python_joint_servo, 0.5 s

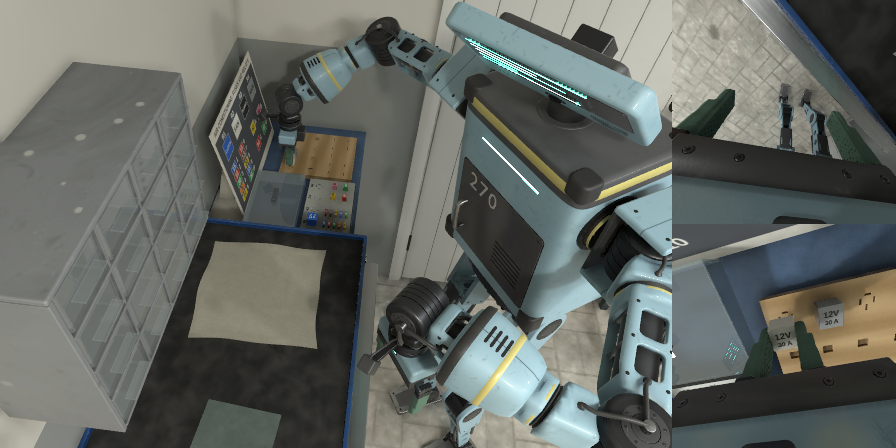R joints 51 86 -76 80 93 -58 23, 298 -646 43, 0 0 -100, -50 -86 0, 27. L joints 95 46 -84 111 90 -95 65, 415 207 252, 0 0 -100, 0 -100 0, 110. Torso joints 518. Base. Camera 727 544 1098, -31 -61 -73, -91 41 5
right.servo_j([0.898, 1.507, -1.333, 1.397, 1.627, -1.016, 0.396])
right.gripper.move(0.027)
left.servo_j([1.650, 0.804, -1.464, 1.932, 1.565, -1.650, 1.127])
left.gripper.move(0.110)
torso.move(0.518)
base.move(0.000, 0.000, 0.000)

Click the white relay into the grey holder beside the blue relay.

right.servo_j([0.906, 1.549, -1.286, 1.782, 1.443, -1.084, 0.790])
right.gripper.move(0.000)
